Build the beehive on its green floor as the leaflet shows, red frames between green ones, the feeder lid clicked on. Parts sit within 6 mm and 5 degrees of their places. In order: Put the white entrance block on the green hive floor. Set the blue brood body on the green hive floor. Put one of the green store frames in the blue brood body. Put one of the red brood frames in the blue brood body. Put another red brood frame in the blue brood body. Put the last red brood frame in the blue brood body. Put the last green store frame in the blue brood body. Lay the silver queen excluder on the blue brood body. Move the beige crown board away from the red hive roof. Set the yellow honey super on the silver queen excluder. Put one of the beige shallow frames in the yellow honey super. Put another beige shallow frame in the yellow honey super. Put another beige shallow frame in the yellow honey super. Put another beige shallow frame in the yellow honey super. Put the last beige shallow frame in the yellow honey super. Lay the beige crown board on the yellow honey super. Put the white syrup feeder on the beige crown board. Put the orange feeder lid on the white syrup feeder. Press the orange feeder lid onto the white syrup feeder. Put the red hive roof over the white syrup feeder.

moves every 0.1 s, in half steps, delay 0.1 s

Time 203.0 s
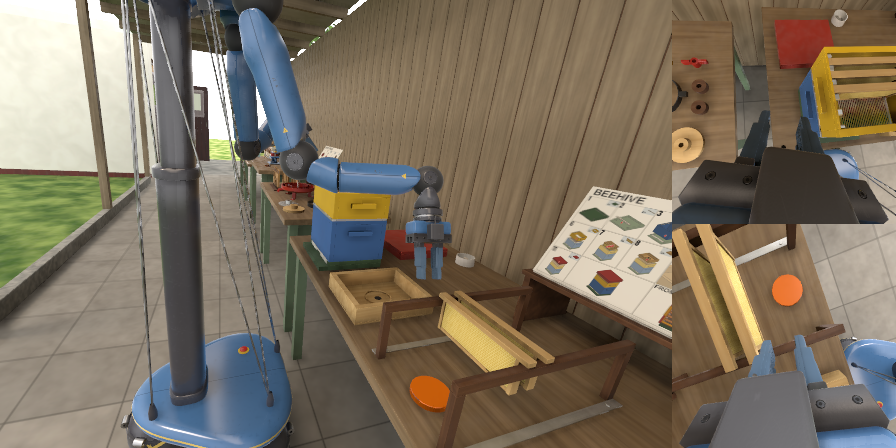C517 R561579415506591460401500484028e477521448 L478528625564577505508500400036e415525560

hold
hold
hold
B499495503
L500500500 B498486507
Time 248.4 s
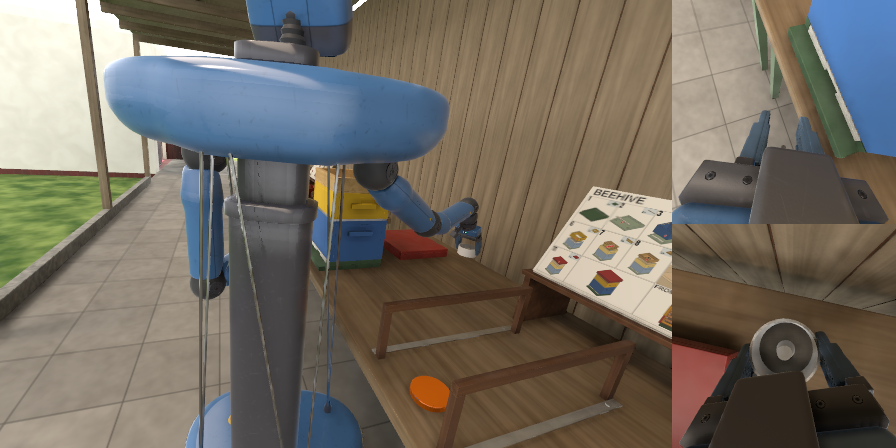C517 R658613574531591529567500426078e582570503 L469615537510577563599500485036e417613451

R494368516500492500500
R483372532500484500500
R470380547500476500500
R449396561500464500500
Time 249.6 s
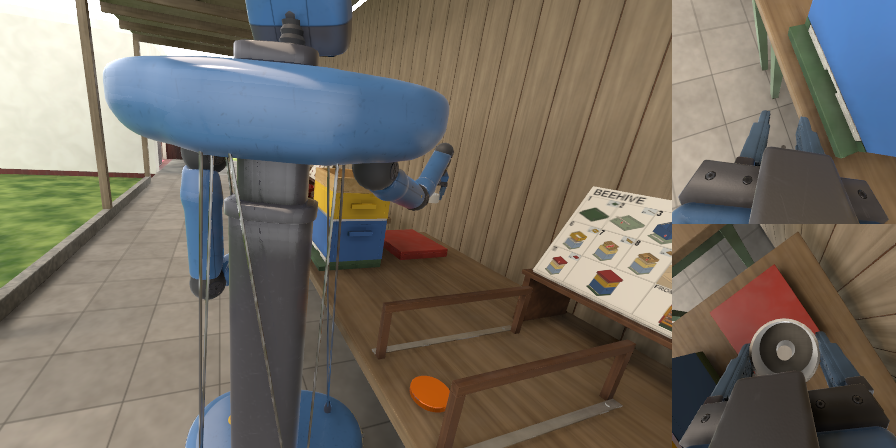C517 R609568605501590543600499499078e571554521 L468615537510577563599500485036e417613451

R468558505501490502500
R490536501
hold
hold
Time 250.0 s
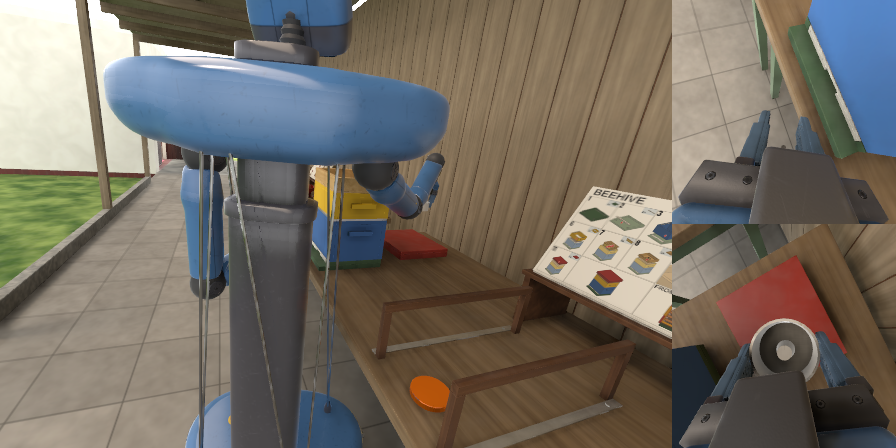C517 R605577606498590543600500504078e569560520 L469615537510577563599500485036e417613451

L498500501
hold
B499503494
B496508485
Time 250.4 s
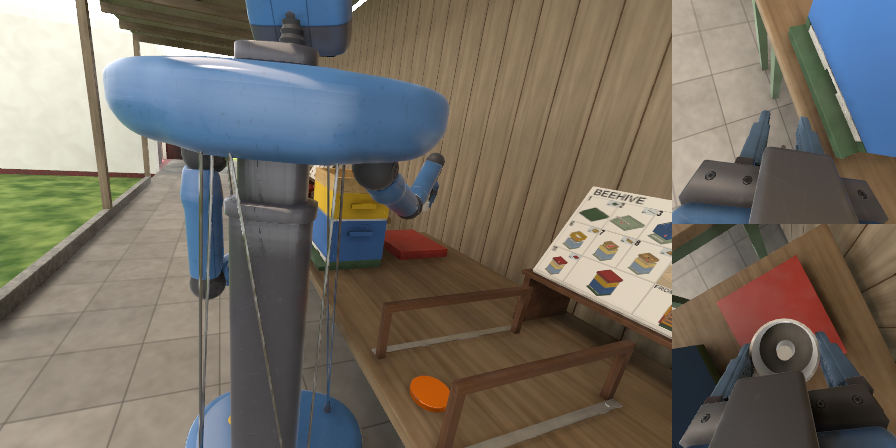C517 R606577605499590543600500503078e569560519 L469615538510577563599500484036e417613451

B493514474
B491519463
B489524454
B487529446
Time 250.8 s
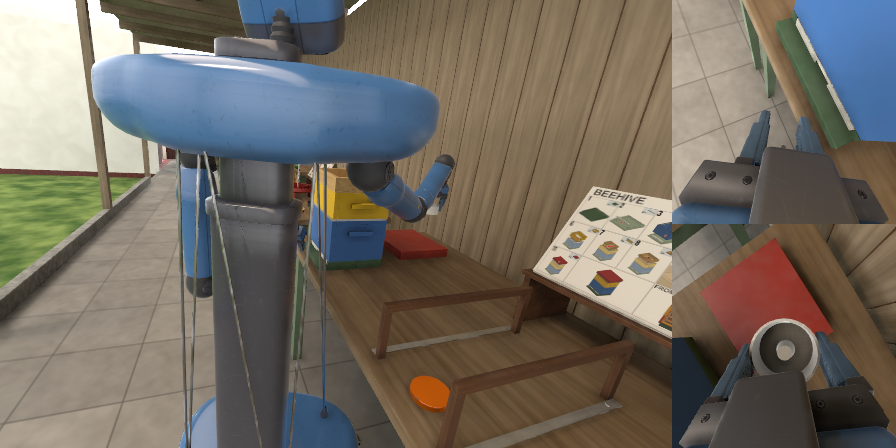C517 R614576589502590543600500494078e570560510 L472615534516577562597500476036e413613453

B486532438
B485535432
B484538428
B483540425
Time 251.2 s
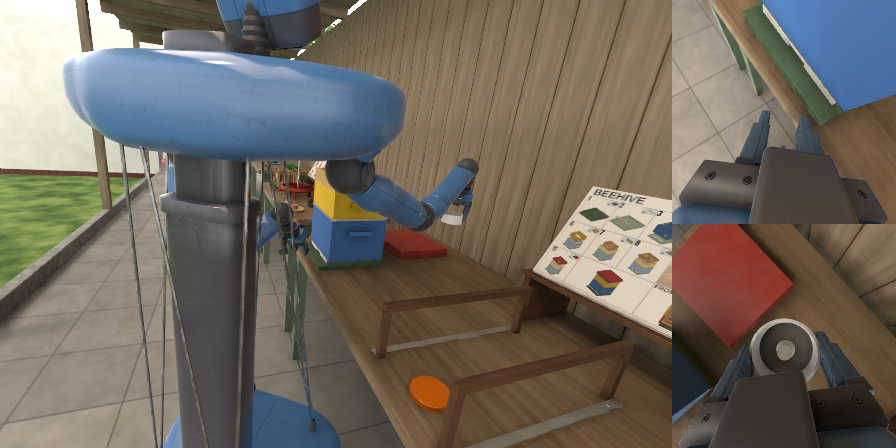C517 R629577547512590541596500472078e567560477 L477615526529577557589500454036e401613460

B483540423
B484540423
B484539425
B484537428
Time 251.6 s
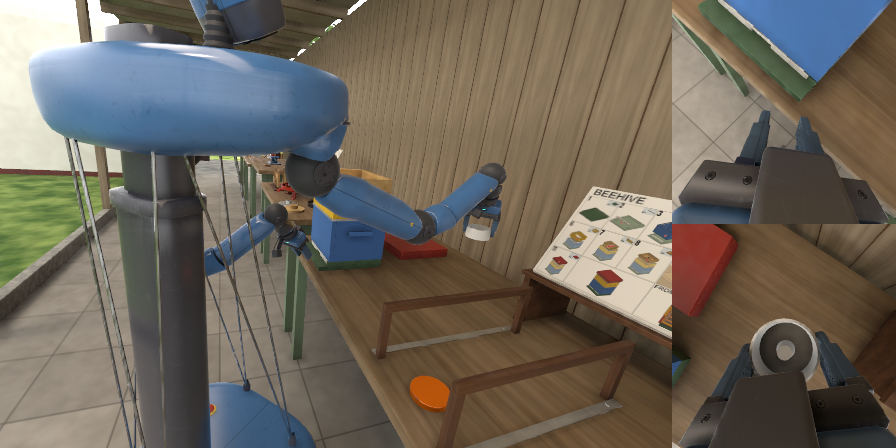C517 R633576501521590537587500450078e557560447 L481615515542577549576500435036e392613469

B485535433
R500500500 B487532439
B488528446
B489523454
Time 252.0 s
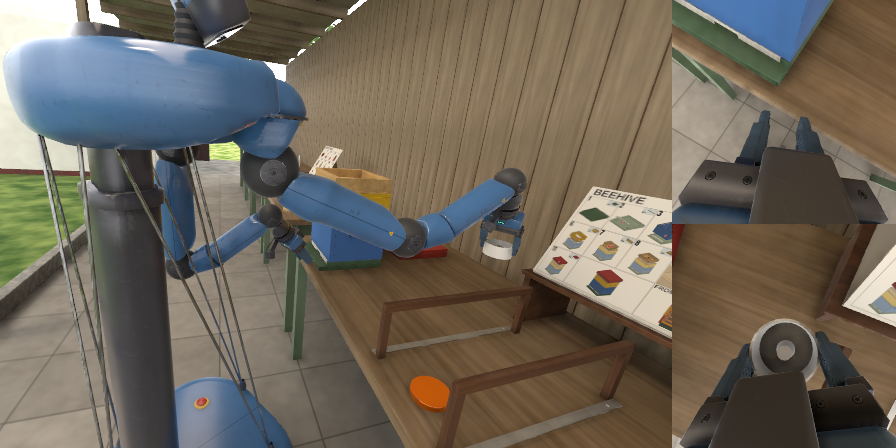C517 R629576463528590533576500434078e544560425 L482615507550577540562500421036e386613479

B491518464
B494513474
B497507485
hold
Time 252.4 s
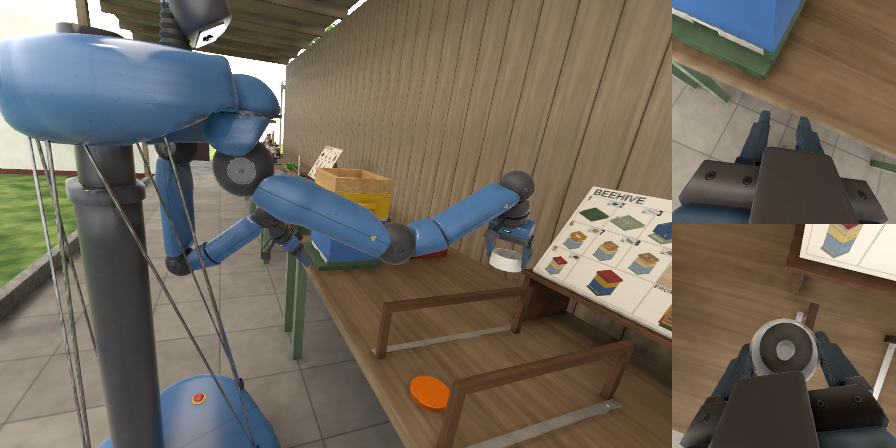C517 R624576447531590530570500428078e537560416 L482615503554577535555500416036e384613483

hold
hold
hold
hold
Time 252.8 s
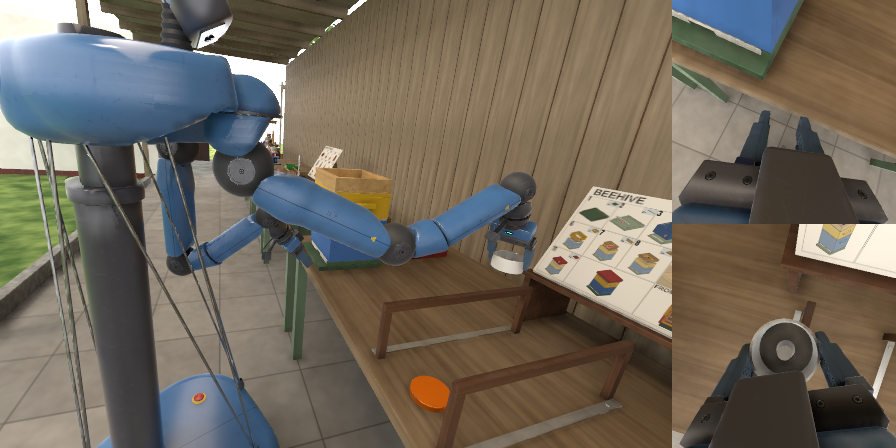C517 R625577447530590530570500428078e537560416 L483615503553577535555500416036e384613483

hold
hold
hold
R500482529
R495460562
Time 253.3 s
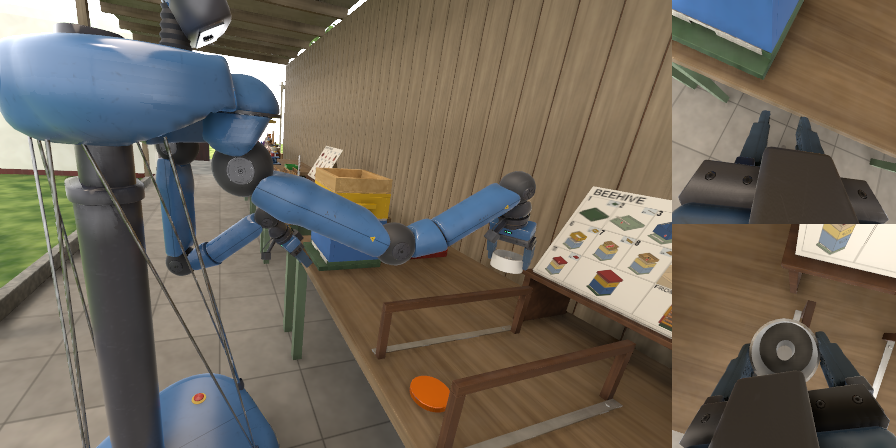C517 R625576448530590530570500428078e537559418 L483615503553577535555500416036e384613483

R487444589
R481442601
R475440608
R470440605
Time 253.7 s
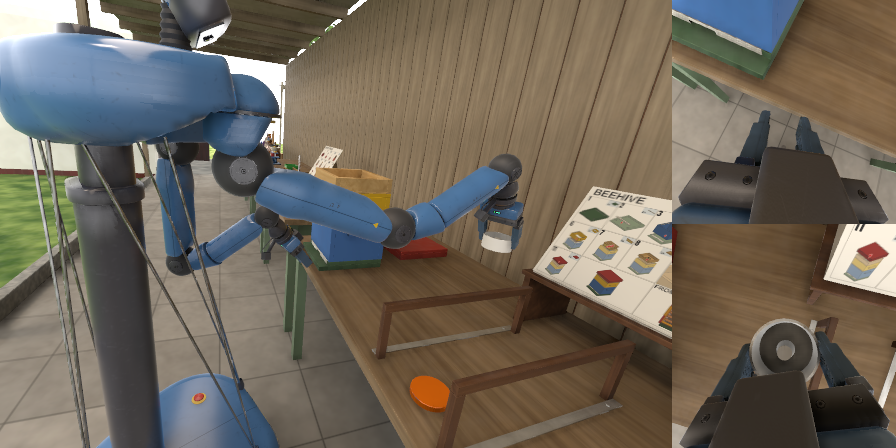C517 R623566465530590530570500428078e538552427 L483615503553577535555500416036e384613483

R462442604500498500500
R455446603
R448448604500496500500
R445450602500494500500
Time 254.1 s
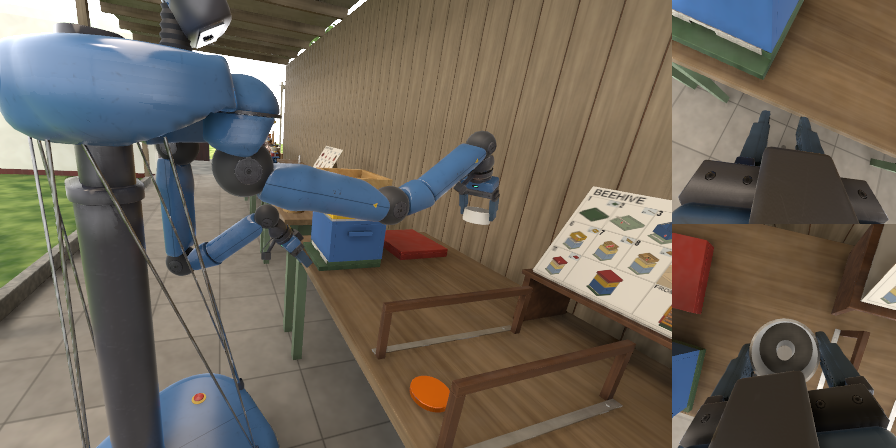C517 R615554488530591530570500429078e535542440 L483615503553577535555500416036e384613483

R439452600502494501500
R434456597502494501500
R428460594500494500500
R423460592500494500500
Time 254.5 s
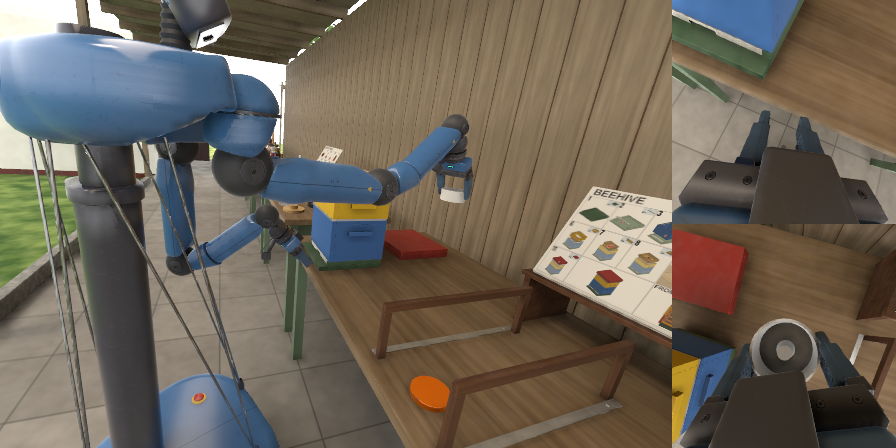C517 R601543511528591531573501432078e529533453 L483615503553577535555500416036e384613483

R418464589500492500500
R415468586500490500500
R409472583500490500500
R407476580500492500500
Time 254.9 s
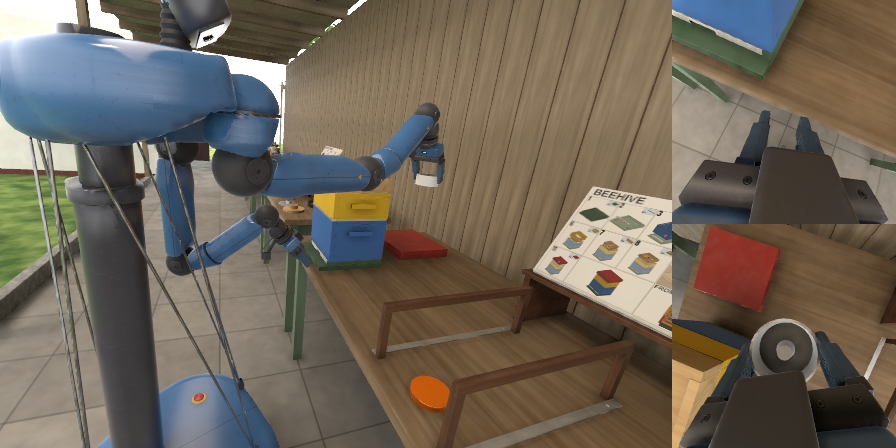C517 R583536531527591533577500436078e520527465 L483615503553577535555500416036e384613483

R401480577500490500500
R399482574500488500500
R397490568500488500500
R392496564502490501500
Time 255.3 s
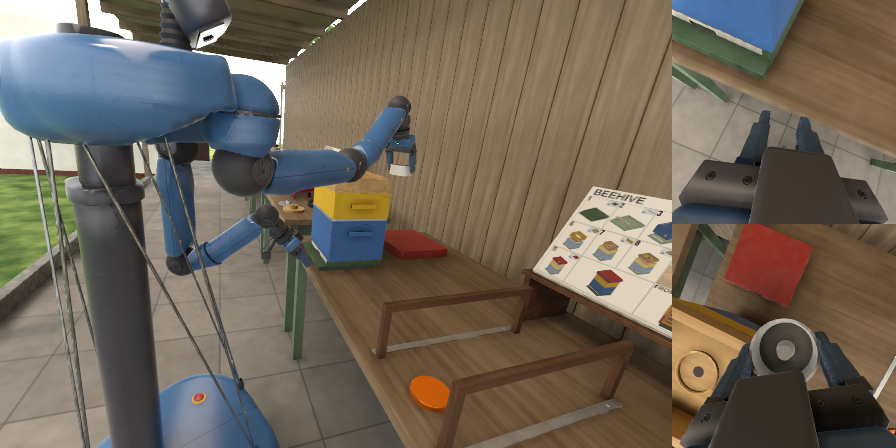C517 R559531550524591535582500443078e506524477 L483615503553577535555500416036e384613483

R389502560500488500500
R389510556499488502500
R390524550499488502500
R398536542500488500500
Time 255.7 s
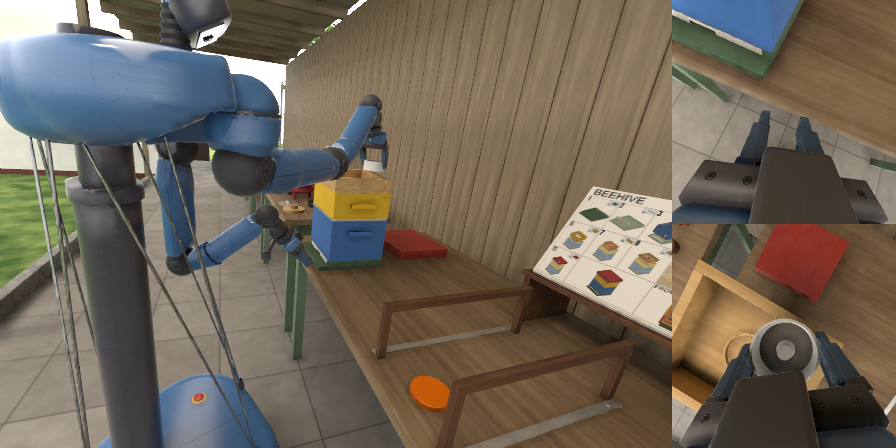C517 R534532563520591536587500451078e493527484 L483615503553577535555500416036e384613483

R426544529500490500500
R457544515
R482528505
hold
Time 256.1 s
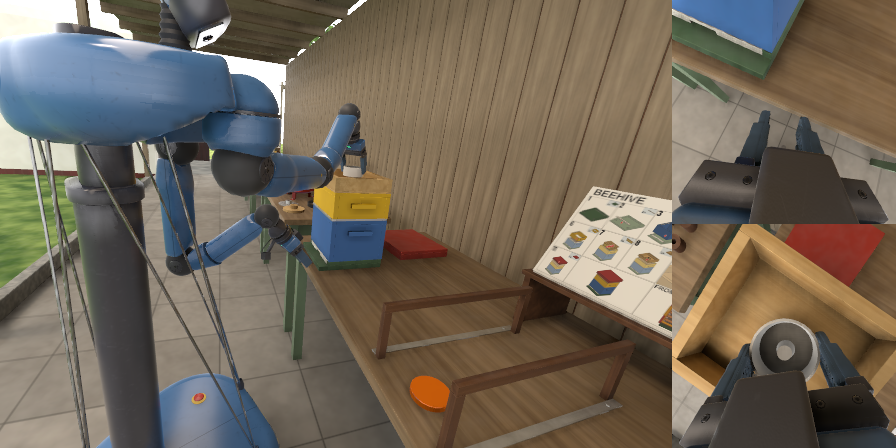C517 R520542569518591537590500456078e486535486 L483615503553577535555500416036e384613483

hold
hold
hold
hold
R500514500
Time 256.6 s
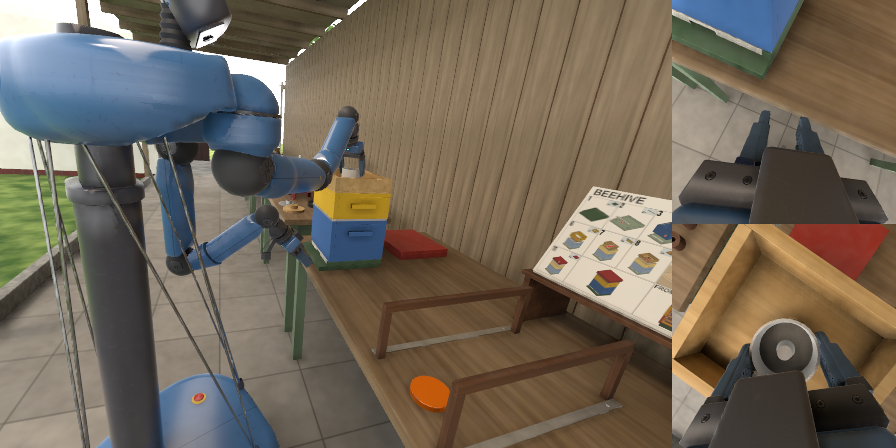C517 R520542569518591537590500456078e487535486 L483615503553577535555500416036e384613483

R500528500
R500530500503500499500
R500522500
R500516500500500500500
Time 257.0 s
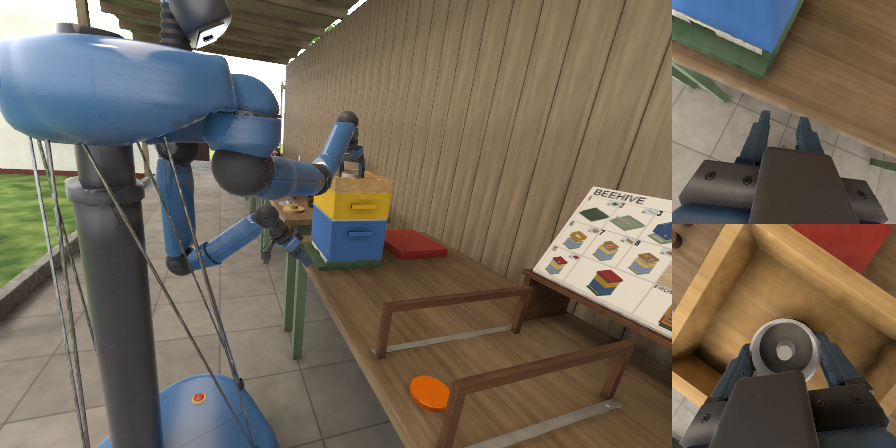C517 R520547569519590538590500456078e486541485 L483615503553577535555500416036e384613483

R500512500
hold
hold
R500502500500500500516
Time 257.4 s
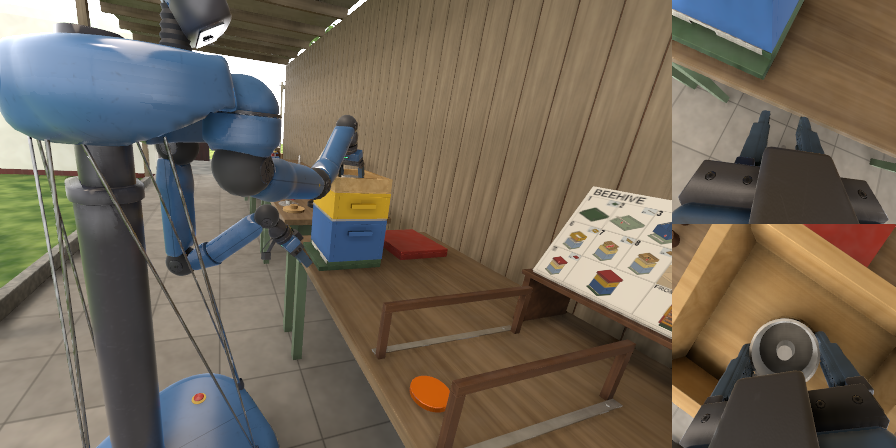C517 R520549569519591538590500456078e486541485 L483615503553577535555500416036e384613483

hold
hold
hold
hold
hold
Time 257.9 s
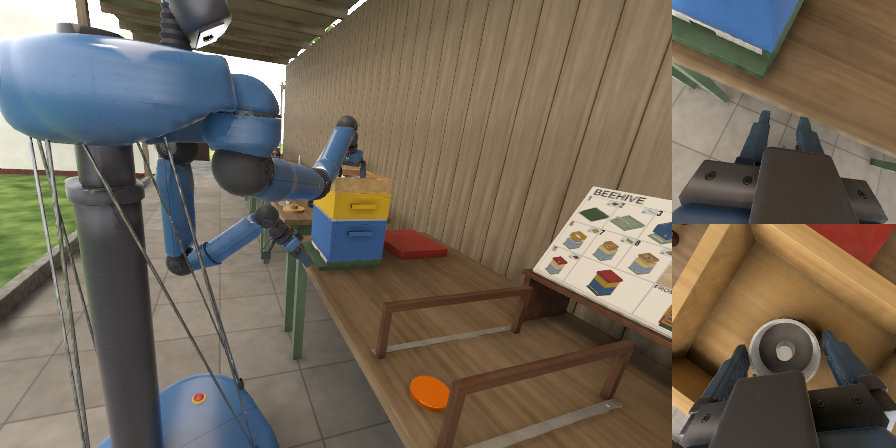C517 R520550569519591538590500456094e486542485 L483615503553577535555500416036e384613483

R498492499
R498460499
R503426499
R517406501508500497500
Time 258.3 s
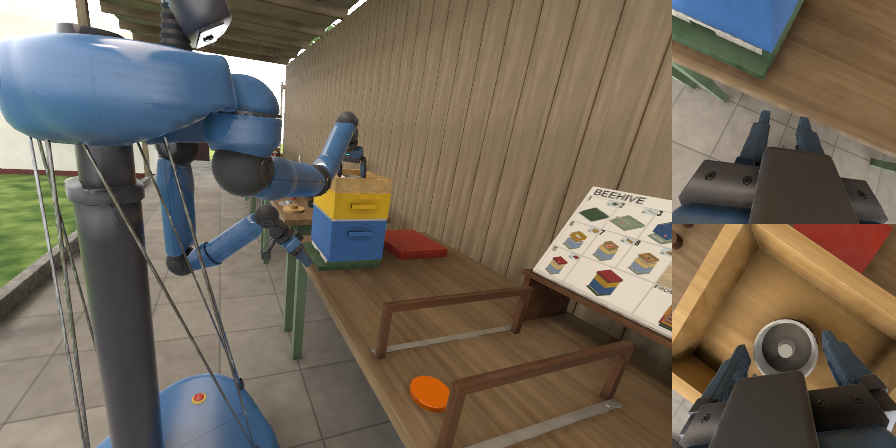C517 R520544569519591538590500456094e486539485 L483615503553577535555500416036e384613483

R538404500519500493500
R571422485531502490500
R598448467542502487500
R604482441541502488500
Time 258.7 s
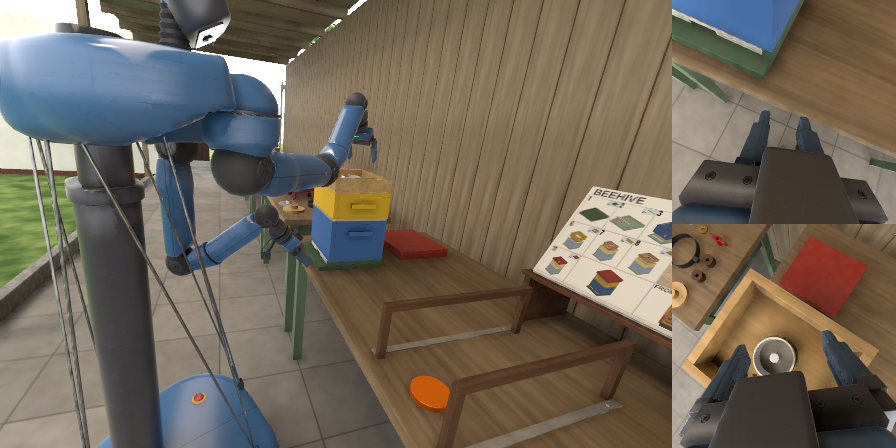C517 R534525566525578557589503455094e495536482 L483615503554577535555500416036e384613483

R598506420534500489500
R585526410527500491500
R574538405521502492500
R565544400515502496500
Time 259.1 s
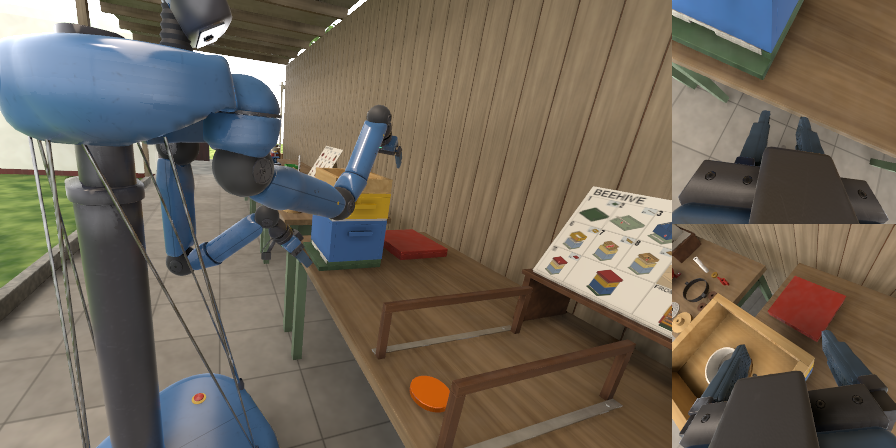C517 R552528549530564571589507456094e505552472 L483615503553577535555500416036e384613483

R560550398512500497500
R554556395510500498500
R550560395506500501500
R545560397504500502500
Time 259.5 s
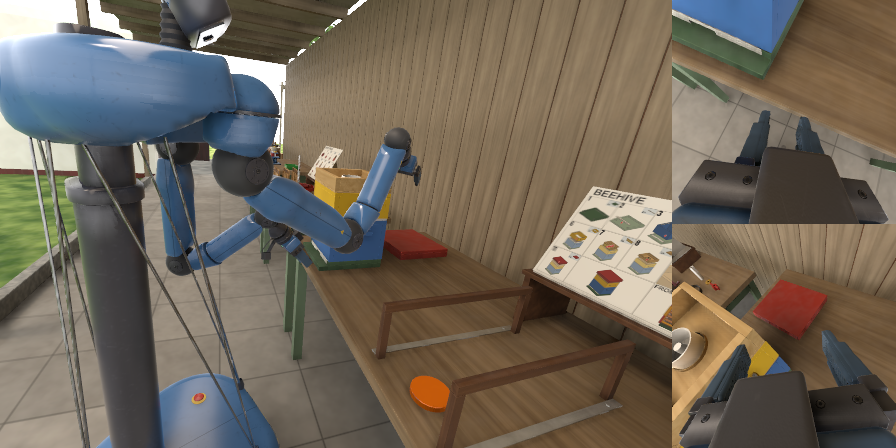C517 R564539526532556576589509456094e512571454 L483615503553577535555500416036e384613483

R539560399502500501500
R528552418502500501500
R519540441
R510520469
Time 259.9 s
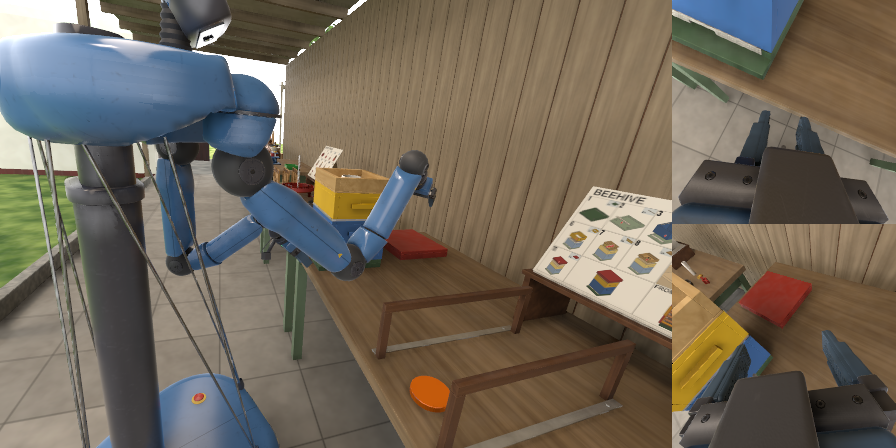C517 R572552506531555578589511456094e513583437 L483615503553577535555500416036e384613483

R502506492
hold
hold
B500500499
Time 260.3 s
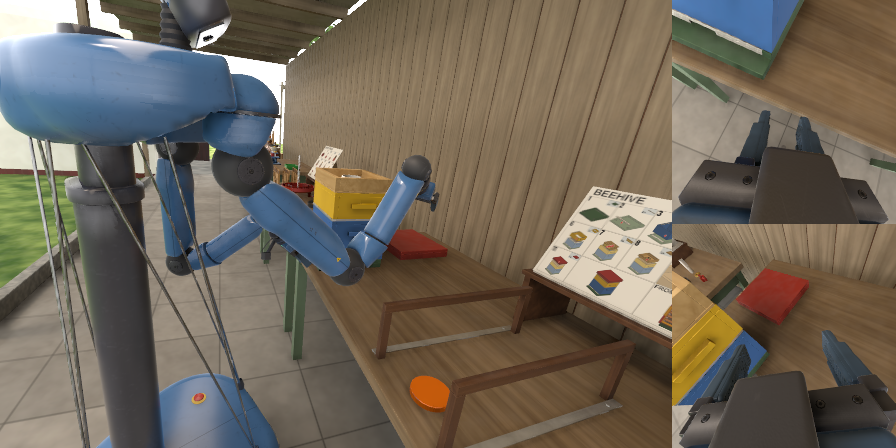C517 R573553504531555577589511456094e513585434 L483615503553577535555500416036e384613483

B501504492
B502510480
B504518465
B506525453
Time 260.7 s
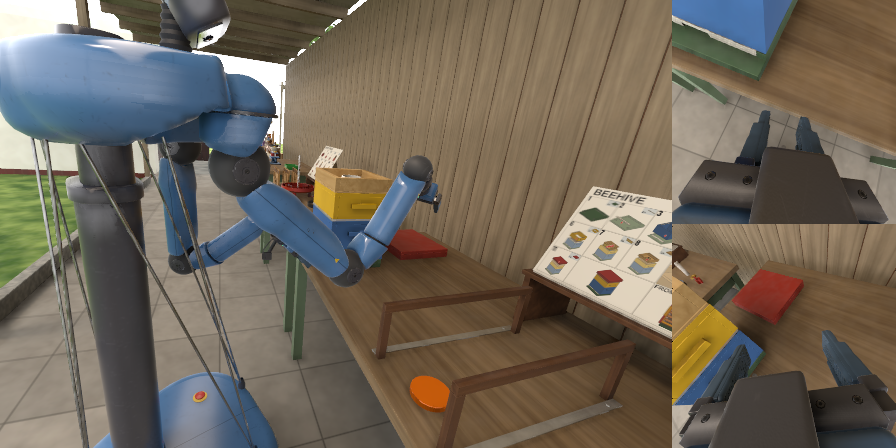C517 R575553499535555576587511452094e512585433 L485615502555577533551500414036e385613485

B508531442
B509534435
B510535430
B511536429
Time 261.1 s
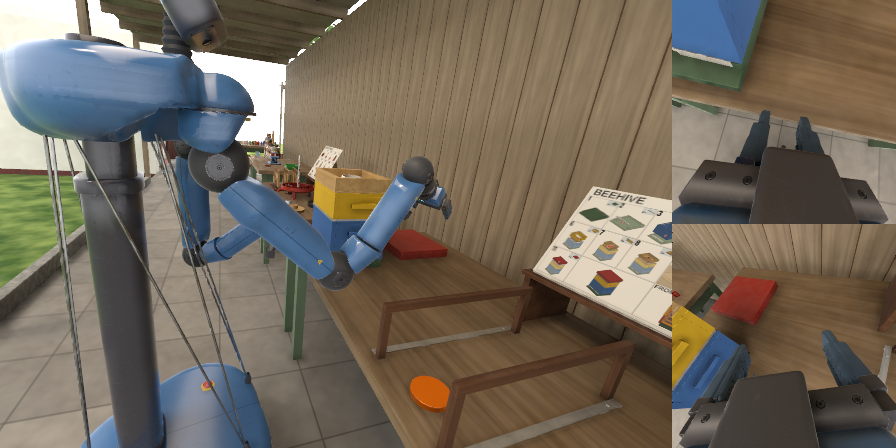C517 R579553480548555568577511437094e505585427 L491615499560577522535500406036e389613500

B510535430
B509532435
B508528443
B506524454
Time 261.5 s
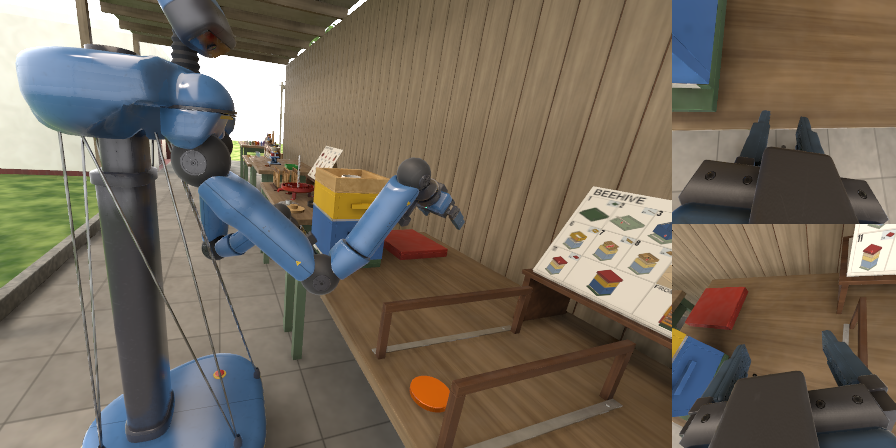C517 R579553456562555556561511421094e495585419 L498615494564577508513500401036e401613520

B504518465
B502510479
hold
hold
